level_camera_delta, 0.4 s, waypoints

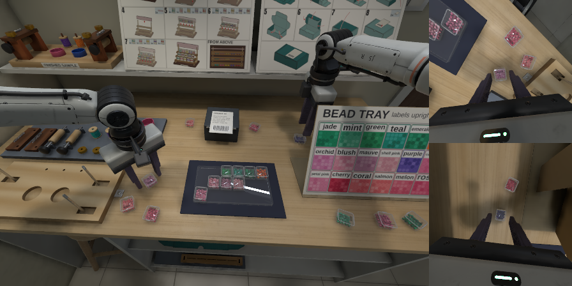R 310 413 472, 9 100 -1, -10 0 -99, 51. L -193 453 293, -6 100 7, -74 0 -68, 51. Base. Camera 482, 0 72 69, 100 0 0

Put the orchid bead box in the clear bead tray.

R500500500 L500501500500500500479 B500500500
